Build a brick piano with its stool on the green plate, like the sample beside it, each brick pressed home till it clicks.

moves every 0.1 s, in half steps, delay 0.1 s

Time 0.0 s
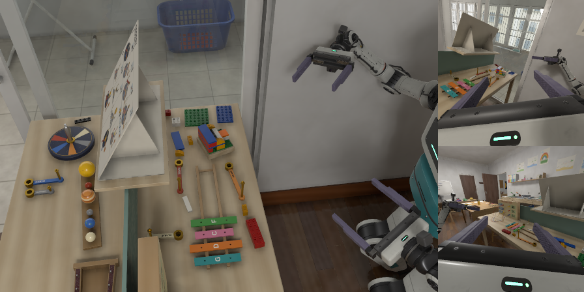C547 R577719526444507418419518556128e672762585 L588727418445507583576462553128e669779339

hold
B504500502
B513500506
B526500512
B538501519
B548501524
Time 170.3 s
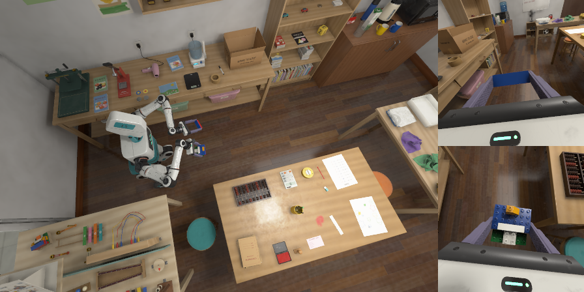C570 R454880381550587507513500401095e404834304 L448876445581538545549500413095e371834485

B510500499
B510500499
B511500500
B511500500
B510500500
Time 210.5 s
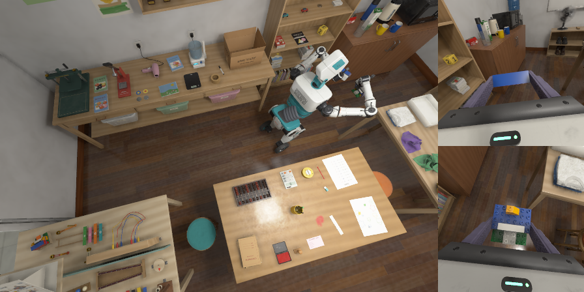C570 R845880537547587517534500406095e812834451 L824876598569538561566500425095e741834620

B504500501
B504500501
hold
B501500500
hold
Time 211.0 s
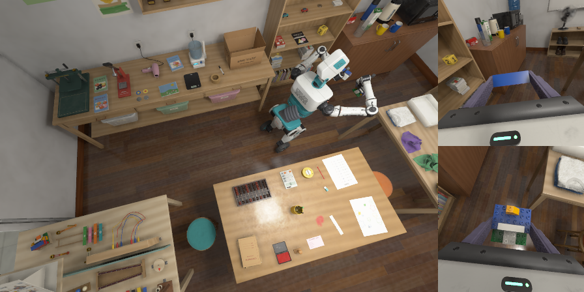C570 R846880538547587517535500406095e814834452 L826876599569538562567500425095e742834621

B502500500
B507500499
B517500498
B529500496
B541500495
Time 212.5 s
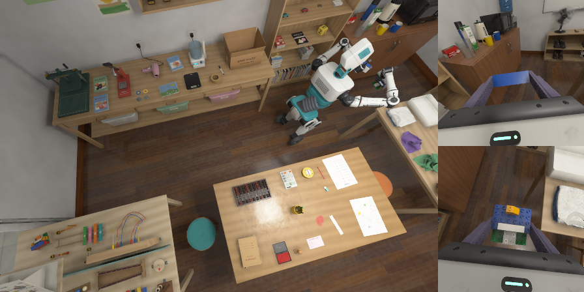C570 R906880560548587515529500404095e870834477 L888876622572538558562500422095e808834649

B515500498
hold
B500500500
B500500500
B502500500
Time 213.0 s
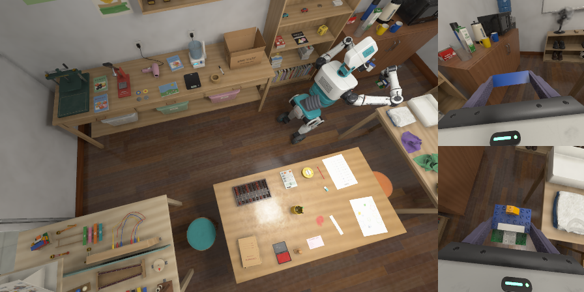C570 R910880561548587515529500404095e873834478 L894876624573538557562500421095e812834651

B503500500
B504500499
B504500499
B505500500
B505500500
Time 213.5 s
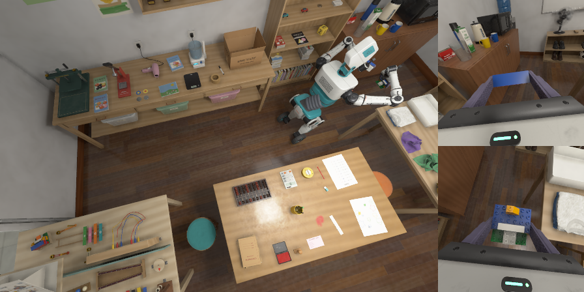C570 R912880562548587514529500404095e875834479 L895876624573538557562500421095e814834652

B505500499
B506500499
B507500499
B507500499
B507500499
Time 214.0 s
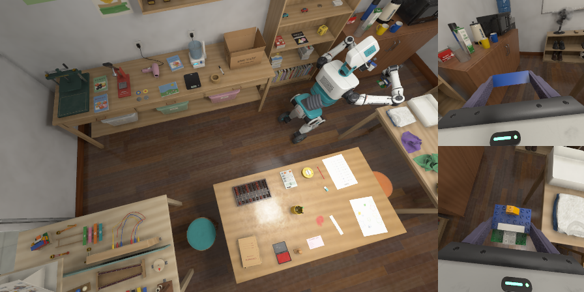C570 R915880563548587514529500404095e877834480 L899876625573538557562500421095e817834653

B508500499
B508500499
B508500499
B509500499
B510500499
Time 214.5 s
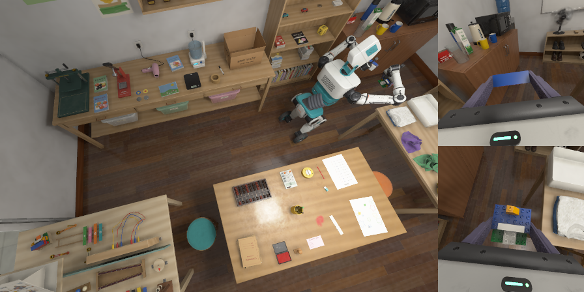C570 R919880564548587514528500404095e881834481 L903876627573538557561500421095e821834655

B510500499
B510500499
B510500499
B510500499
B510500498
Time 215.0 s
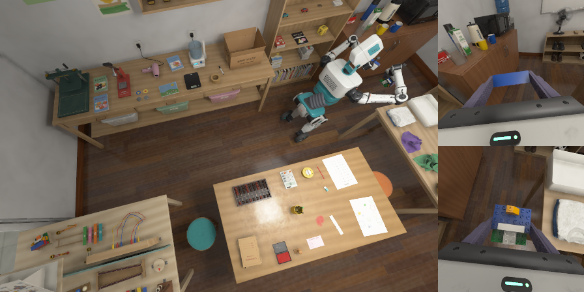C570 R924880566548587514528500404095e886834483 L908876628573538556561500421095e827834657

B511500498
B511500499
B511500499
B511500499
B511500499
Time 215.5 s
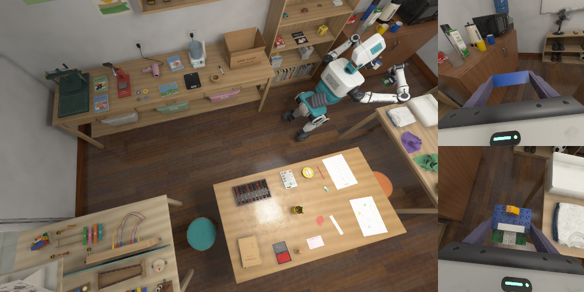C570 R930880568548587514527500404095e891834485 L914876630574538556561500420095e833834659

B511500499
B511500498
B510500498
B510500499
B510500499
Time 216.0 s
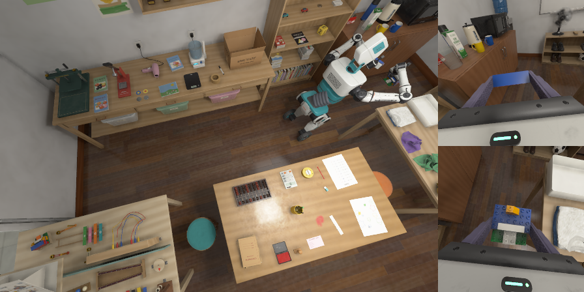C570 R935880569548587513527500404095e896834487 L920876632574538556560500420095e839834661

B510500499
B510500499
B510500499
B509500499
B509500499
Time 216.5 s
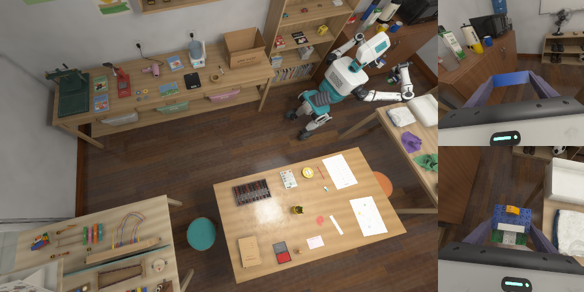C570 R940880571548587513526500404095e901834488 L925876634574538555560500420095e844834663

B508500499
B508500499
B507500499
B507500499
B507500499
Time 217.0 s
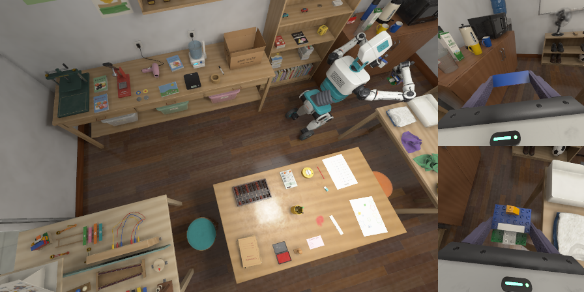C570 R944880572548587513526500403095e904834490 L929876635574538555559500420095e848834665

B506500499
B505500499
B505500499
B505500499
B504500500
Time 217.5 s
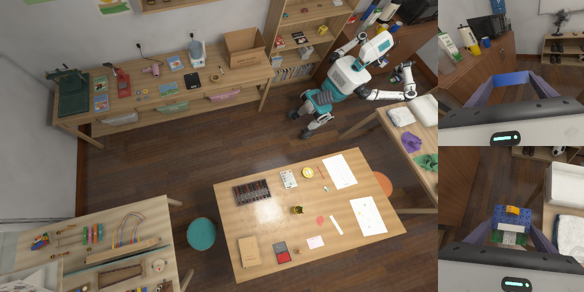C570 R947880573548587513526500403095e906834490 L932876636575538555559500419095e851834665

B503500500
B502500500
B502500500
hold
hold
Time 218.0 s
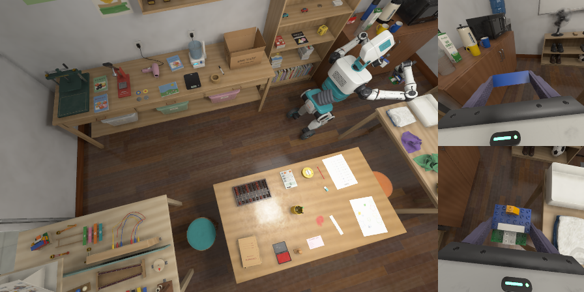C570 R948880573548587513526500403095e908834491 L934876636575538555559500419095e853834666

B504500499
B513500498
B521499497
B520499498
hold
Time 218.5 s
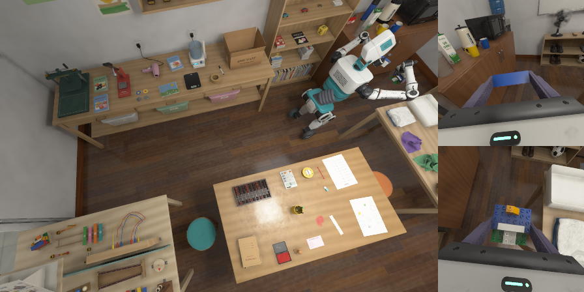C570 R954880575548587513525500403095e914834493 L940876638575538554559500419095e860834668

hold
hold
hold
hold
hold
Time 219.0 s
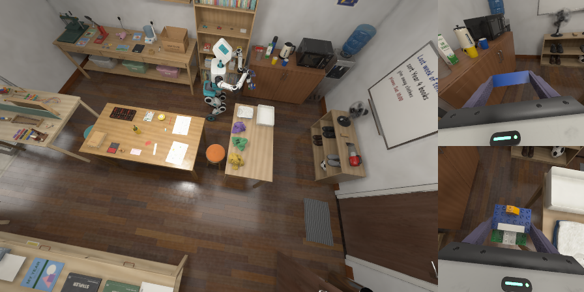C566 R630904666549587492485500401095e560859607 L642900730590538520522500402095e580859790

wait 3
B502500501
B504500502
B506500502
B507500503
B507500504
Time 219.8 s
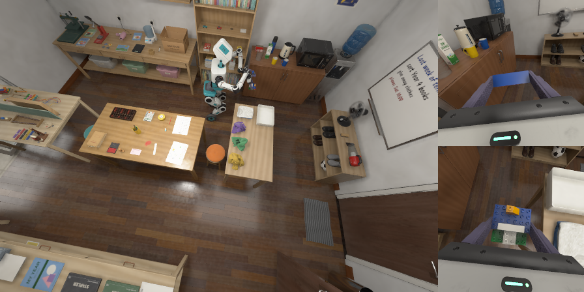C566 R632904667550587493485500401095e563859608 L644900731590538521522500403095e581859790

B508500504
B509500504
B510500504
B510500504
B510500504
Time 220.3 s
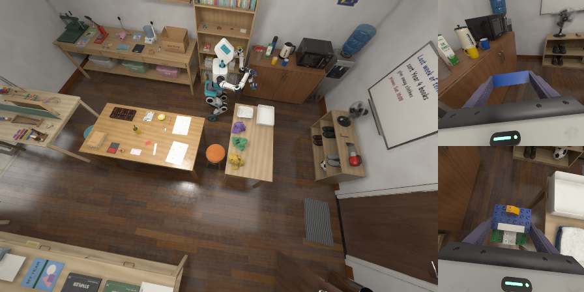C566 R638904669550587493487500401095e570859609 L648900733590538522524500403095e585859792

B510500505
B510500505
B509500504
B508500503
B506500503
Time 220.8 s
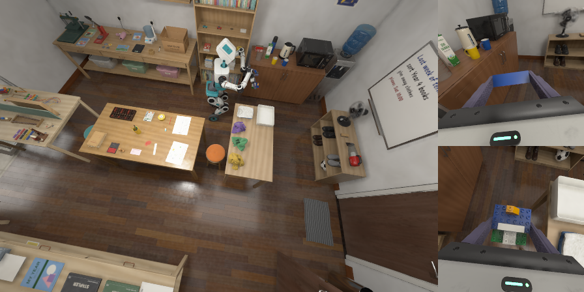C566 R644904671550587494488500401095e576859610 L653900735589538524525500403095e589859793

B505500502
B504500502
hold
hold
B501500500
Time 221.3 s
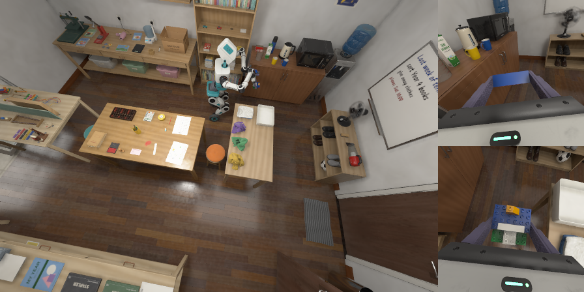C566 R646904673550587495489500401095e579859610 L655900737589538524526500403095e590859794

B503500501
B504500502
B505500503
B507500503
B508500503
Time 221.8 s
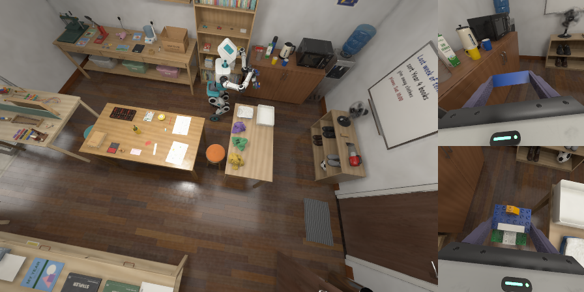C566 R648904673550587495490500401095e582859611 L657900738589538525527500404095e592859794

B509500504
B510500504
B510500504
B510500505
B510500505
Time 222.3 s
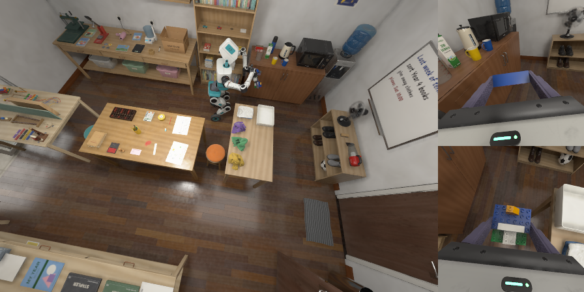C566 R654904676550587496491500400095e588859612 L662900740589538526528500404095e596859795

B510500504
B509500504
B508500504
B507500503
B506500503
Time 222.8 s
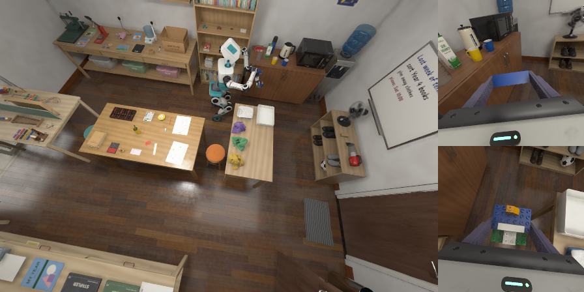C566 R660904678550587496493500400095e596859614 L667900743588538528530500405095e600859797

B505500502
hold
B501500501
B501500501
B504500501
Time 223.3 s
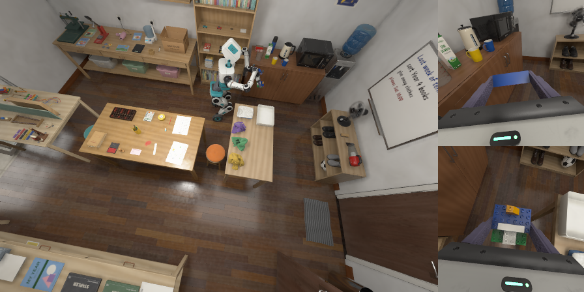C566 R662904679550587497493500400095e597859614 L668900744588538528530500405095e601859798

B506500502
B508500504
B508500504
B508500503
B506500503
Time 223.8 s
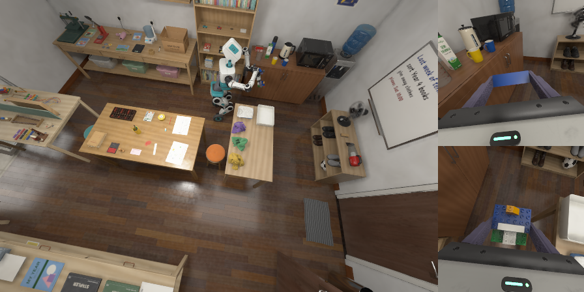C566 R666904681550587497495500400095e603859616 L672900746588538529531500405095e604859799

B504500502
hold
hold
hold
hold
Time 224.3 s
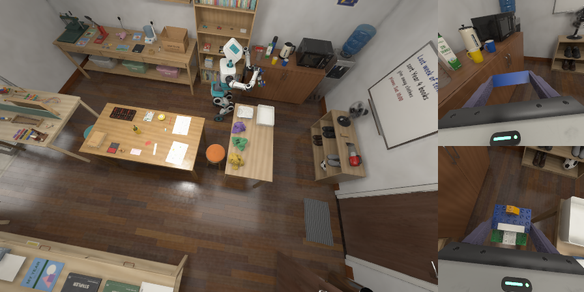C566 R668904682550587497495500400095e604859616 L673900746588538529532500405095e605859799

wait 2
B501500500
B502500500
B503500499
B504500499
B505500499
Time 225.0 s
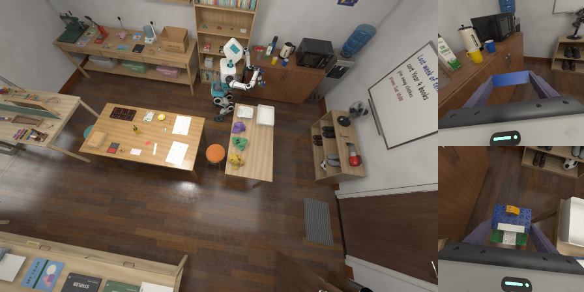C566 R669904682550587497495500400095e605859616 L674900746588538529532500405095e606859799

B506500499
B507500499
B507500498
B508500498
B509500498
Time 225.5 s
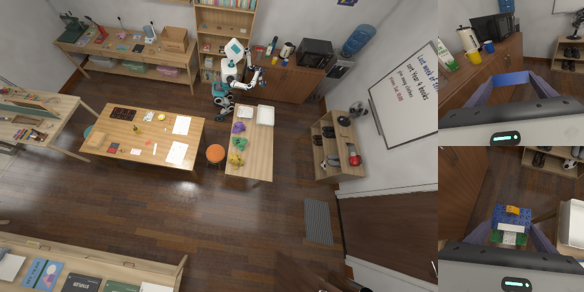C566 R672904681550587497494500400095e608859616 L677900746588538529531500405095e609859799

B509500498
B510500498
B510500498
B510500498
B510500498
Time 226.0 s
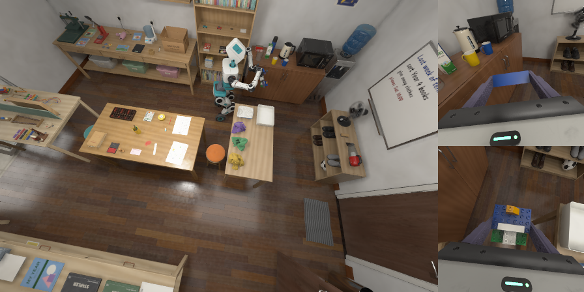C566 R678904681550587497493500400095e613859616 L684900745588538528530500405095e616859799

B511500498
B511500498
B510500498
B510500498
B510500498
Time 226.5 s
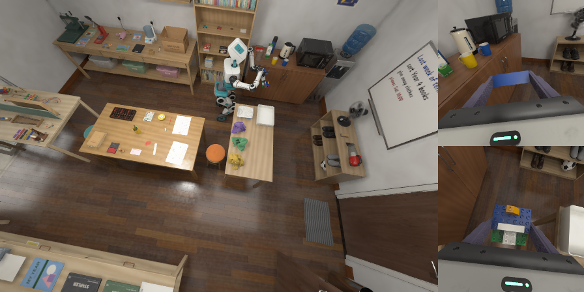C566 R683904680550587496493500400095e618859616 L689900744588538527530500404095e623859799

B509500498
B509500498
B508500498
B507500498
B506500499
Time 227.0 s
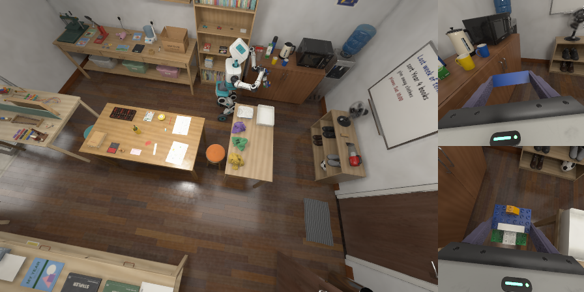C566 R687904679550587496492500400095e622859615 L694900744589538527529500404095e628859799

B506500499
B505500499
B504500499
B503500500
hold
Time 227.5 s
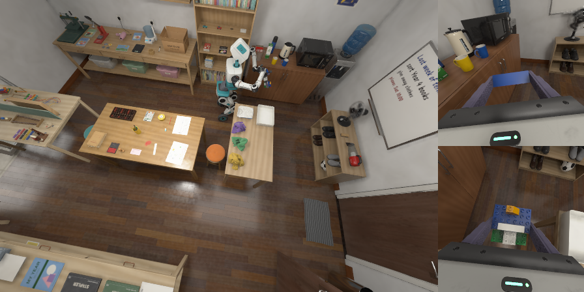C566 R690904679550587496492500400095e624859615 L697900743589538527529500404095e631859799

hold
B501500499
hold
B503500499
B504500500
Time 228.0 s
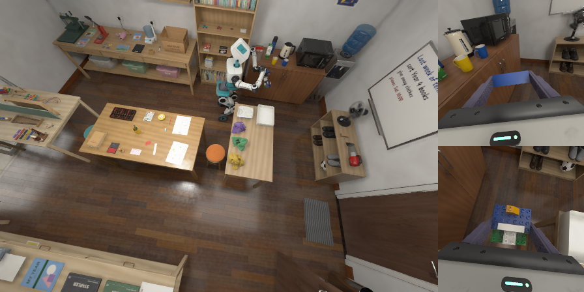C566 R690904679550587496491500400095e624859615 L698900743589538526528500404095e632859799

B505500499
B505500499
B506500499
B507500499
B508500498
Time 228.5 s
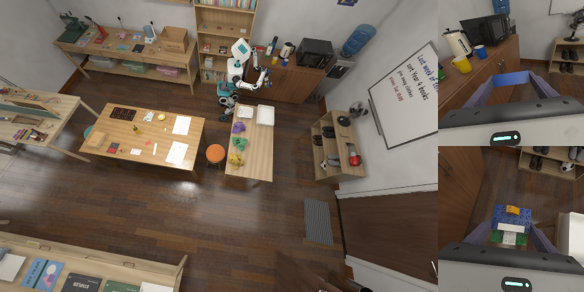C566 R693904679550587496491500400095e627859615 L701900743589538526528500404095e635859798

B508500498
B509500498
B509500498
B510500498
B510500498
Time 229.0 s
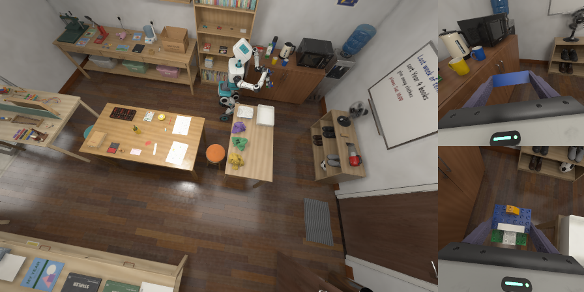C566 R697904678550587495490500400095e630859615 L705900742589538525527500404095e639859798

B511500498
B511500498
B511500498
B510500498
B510500498
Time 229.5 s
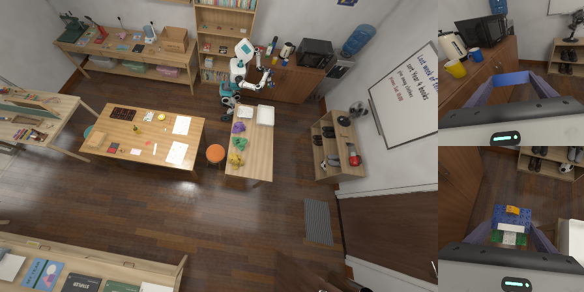C566 R703904677550587495490500401095e636859615 L712900741589538525527500404095e647859798

B510500498
B509500498
B509500498
B509500498
B508500498
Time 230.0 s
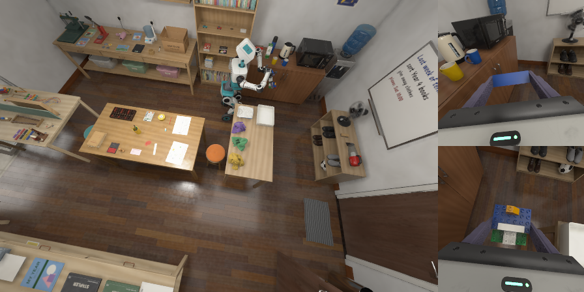C566 R708904676550587494489500401095e641859614 L717900740589538524526500403095e653859797

B507500499
B506500499
B505500499
B504500499
B503500499
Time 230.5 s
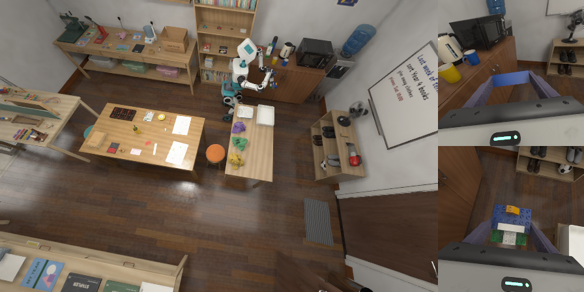C566 R711904676550587494488500401095e643859614 L721900740589538524525500403095e656859797

B502500499
hold
B501500500
hold
B502500500
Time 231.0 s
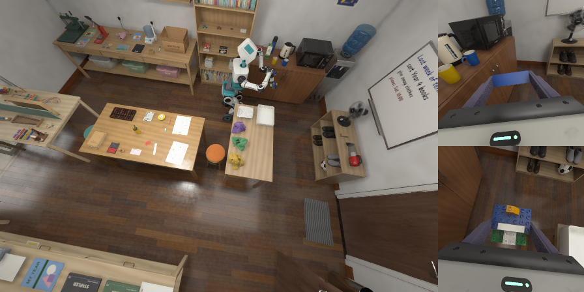C566 R712904675550587494488500401095e644859614 L721900739590538523525500403095e657859797

B503500499
B504500499
B505500499
B507500499
B507500499
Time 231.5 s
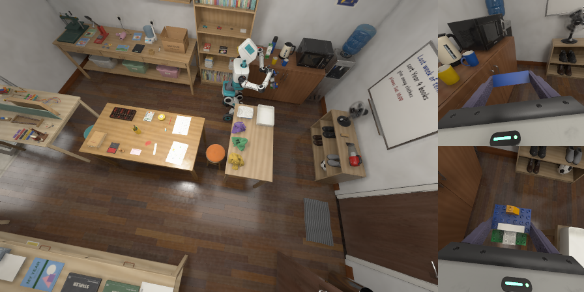C566 R714904675550587494488500401095e646859614 L724900739590538523525500403095e660859797

B508500498
B508500498
B509500498
B510500498
B510500498
